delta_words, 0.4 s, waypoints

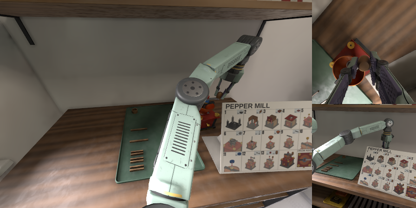R 365 287 521, -5 99 11, 84 11 -53, 25. Base. Camera 495, 0 57 82, 100 0 0

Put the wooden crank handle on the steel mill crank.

R left 1 down 3 close 8 B500500500
